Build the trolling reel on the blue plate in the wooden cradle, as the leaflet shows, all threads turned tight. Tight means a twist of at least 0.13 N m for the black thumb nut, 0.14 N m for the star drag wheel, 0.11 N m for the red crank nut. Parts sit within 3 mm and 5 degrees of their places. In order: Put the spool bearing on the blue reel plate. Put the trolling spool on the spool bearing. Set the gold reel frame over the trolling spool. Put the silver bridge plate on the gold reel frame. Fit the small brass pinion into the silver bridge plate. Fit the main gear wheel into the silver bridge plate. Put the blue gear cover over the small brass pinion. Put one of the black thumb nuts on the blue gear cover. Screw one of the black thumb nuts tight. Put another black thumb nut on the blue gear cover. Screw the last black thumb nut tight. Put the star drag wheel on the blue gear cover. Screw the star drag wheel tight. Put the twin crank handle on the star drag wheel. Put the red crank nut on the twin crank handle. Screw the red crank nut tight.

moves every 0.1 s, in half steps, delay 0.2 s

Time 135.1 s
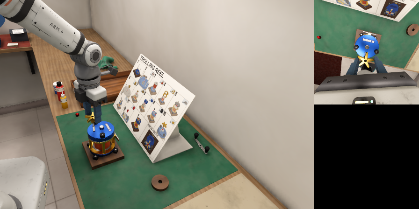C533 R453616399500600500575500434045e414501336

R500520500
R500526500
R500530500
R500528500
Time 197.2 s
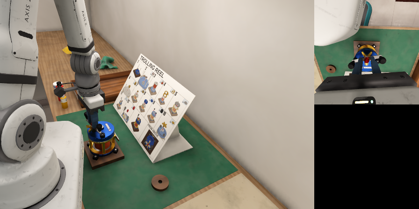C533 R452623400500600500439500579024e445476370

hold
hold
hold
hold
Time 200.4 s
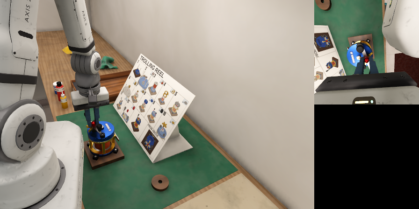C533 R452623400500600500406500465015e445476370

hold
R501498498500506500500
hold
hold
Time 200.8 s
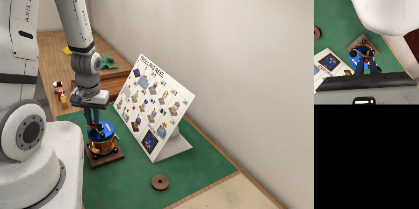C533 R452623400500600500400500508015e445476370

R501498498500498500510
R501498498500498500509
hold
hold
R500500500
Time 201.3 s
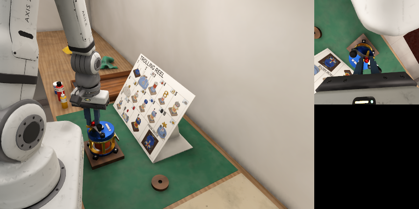C533 R452623400500600500400500508024e445476370

hold
R500500500500476500500
R500500500500432500500
R500500500500396500500
R500500500500382500500
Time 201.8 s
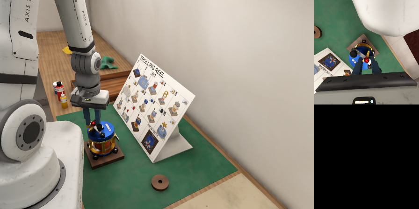C533 R452623400500600500400500497024e445476370

R500500500500380500500
R500500500500380500500
R500500500500380500500
R500500500500380500500
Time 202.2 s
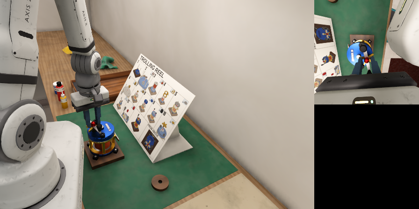C533 R452623400500600500434500425024e445476370

R500500500500380500500
R500500500500380500500
R500500500500380500500
R500498500500380500500
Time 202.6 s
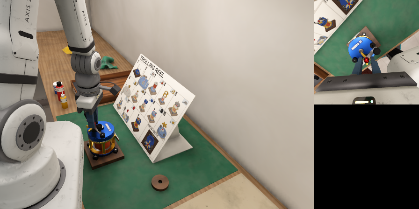C533 R452623400500600500501500400024e445476370

R500498500500380500500
R500500500500380500500
R500500500500380500500
R500500500500380500500
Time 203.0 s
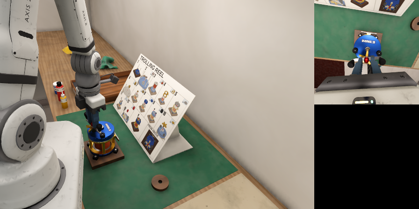C533 R452623400500600500581500442024e445476370

R500500500500380500500
R500500500500380500500
R500500500500380500500
R500500500500380500500
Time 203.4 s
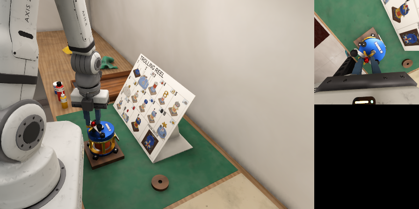C533 R452623400500600500598500522024e445476370

R500500500501380498500
R500500500501380498500
R500498500500380500500
R501498498500380500500
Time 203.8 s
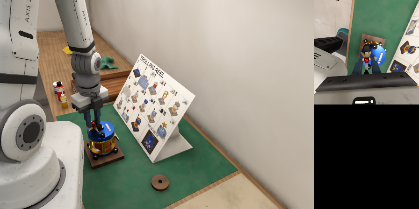C533 R452623400500600500558500581024e445476370

R500500500500380500500
R500500500500380500500
R500500500500406500500
R500500500500450500500
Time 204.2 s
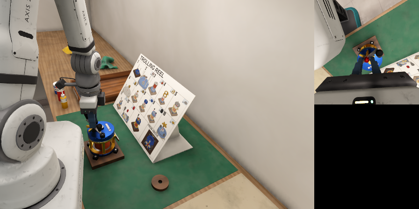C533 R452623400500600500468500595024e445476370

hold
hold
R500500500500502500476
hold
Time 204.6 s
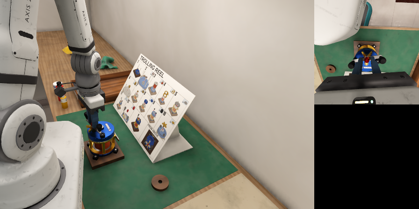C533 R452623400500600500440500580024e445476370

R500500500500500500500
hold
hold
hold
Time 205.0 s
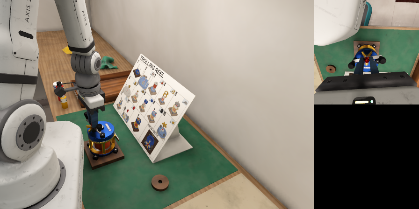C533 R452623400500600500440500580015e445476370

R501498498500526500500
R501498498500570500500
R501498498500604500500
R500498500500618500500
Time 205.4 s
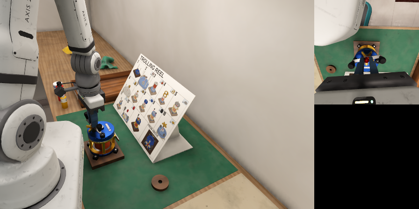C533 R452623400500600500444500583015e445476370

R500498500500620500500
R500498500500620500500
R500498500500620500500
R500498500500620500500
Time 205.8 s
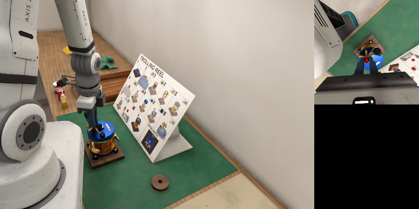C533 R452623400500600500528500596015e445476370

R500498500500620500500
R500498500500620500500
R500498500500620500500
R500498500500620500500
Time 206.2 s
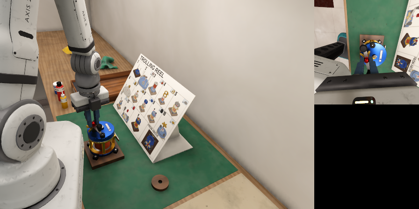C533 R452623400500600500585500553015e445476371

R500498500500620500500
R500498500500620500500
R502498501500620500500
R502498501500620500500
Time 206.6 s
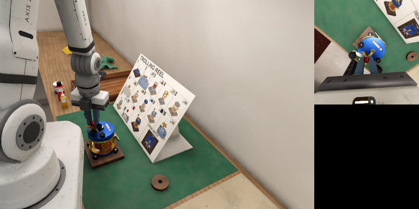C533 R452623400500600500593500463015e445476371

R502498501500620500500
R502498501500620500500
R502498501500620500500
R503498499500620500500
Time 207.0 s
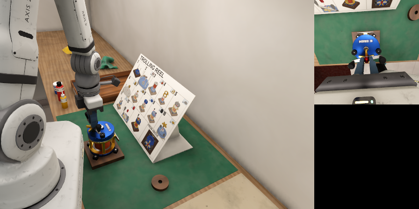C533 R452623400500600500544500410015e445476371

R503498499500620500500
R503498499500620500500
R501498498500620500500
R500498500500622500500
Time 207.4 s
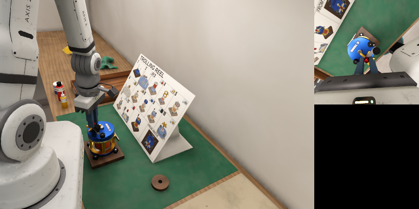C533 R452623400500600500463500407015e445476371

R500498500500622500500
R500498500500622500500
R500498500500596500500
R502498501500552500500
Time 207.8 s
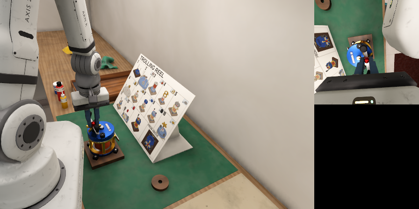C533 R452623400500600500406500465015e445476371

hold
hold
hold
hold
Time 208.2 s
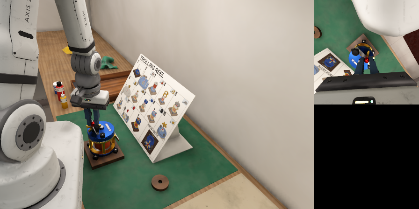C533 R452623400499600500400499507015e445476370

R502498501501500498510
R502498501501500498509
hold
hold
R498490499
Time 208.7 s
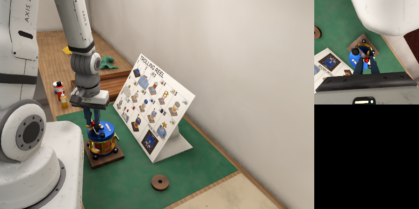C533 R452623400500600501400500508023e445476370

R498474499
R499448497
R501420498
R500410500499500502540
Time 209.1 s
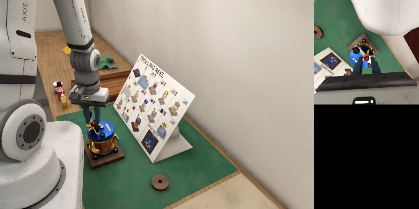C533 R452619400500600501400500508024e444475368

R500416500499500502540
R500436500498500499540
R500458500498500499538
R500476500
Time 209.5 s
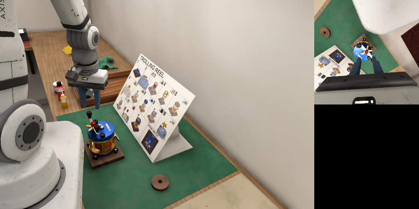C533 R452602400500600501400500508037e440468349

hold
hold
hold
hold
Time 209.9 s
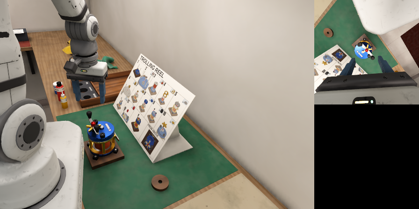C533 R453598400500600500400500508070e438467343

hold
hold
hold
hold
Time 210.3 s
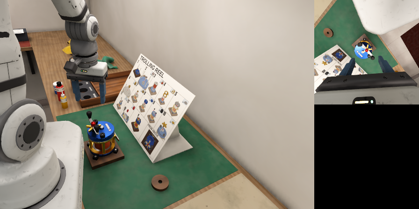C533 R453598400500600500400500508070e438467343

hold
hold
hold
hold
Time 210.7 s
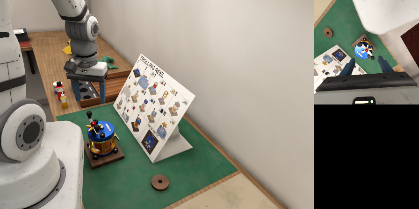C533 R452598400500600500400500508070e438467343

done
